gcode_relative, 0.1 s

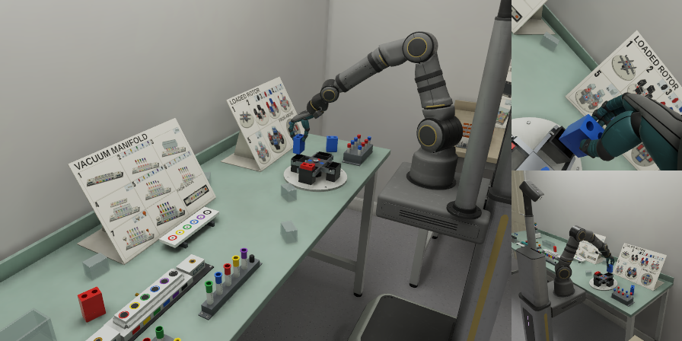R 532 -2 943, 0 0 -100, 100 -1 0, 23, tips 13 22 104, 20 57 105, 6 58 105. Base. Camera -114 1340 1523, 48 -76 -43, -85 -52 -1

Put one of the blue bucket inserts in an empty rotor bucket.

G91 G1 X0.0 Y0.0 Z0.0 A0.0 B0.0 C0.0 S8.5
